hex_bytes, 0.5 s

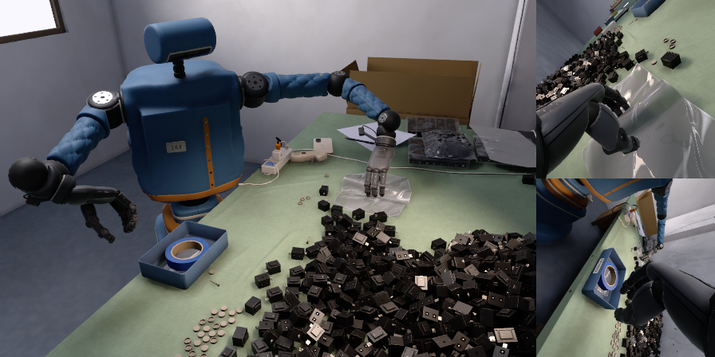R -368 520 813, 45 84 -31, 62 -5 78, 28, tips 17 24 124, 25 68 125, 6 69 125, -15 69 121. L 311 654 1218, 1 100 -1, 42 1 91, 52, tips 16 -12 123, 27 -81 125, 6 -79 124, -15 -75 121. Camera 1420, -2 44 90, 100 5 0

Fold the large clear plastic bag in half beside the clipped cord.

800800800800800800B598008008008008008008008008008008008007FD7A480281B7F98006B78007F88008048018008007E37FE7F77C9801
